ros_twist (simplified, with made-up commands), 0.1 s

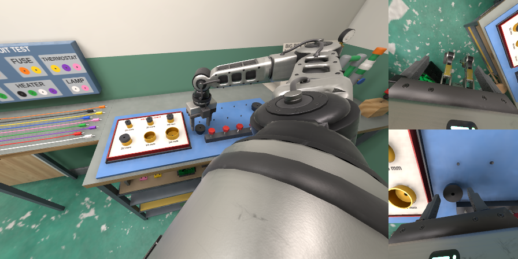R 313 -414 814, 0 0 -100, -49 -87 0, 65. L 360 136 1057, 0 0 -100, 0 -100 0, 110. Base. Head -53 46. Camera 88 -65 1214, 42 -56 -72, -80 -60 0

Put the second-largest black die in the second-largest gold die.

right_twist: {linear: {x: -0.006, y: -0.005, z: -0.031}, angular: {x: 0.00, y: 0.00, z: 0.00}}
right_gripper: {position: 0.065}
left_twist: {linear: {x: 0.000, y: 0.000, z: 0.000}, angular: {x: 0.00, y: 0.00, z: 0.00}}
left_gripper: {position: 0.110}
cmd_vel: {linear: {x: 0.000, y: 0.000}, angular: {z: 0.00}}
head: {pan: 0.00, tilt: 0.00}
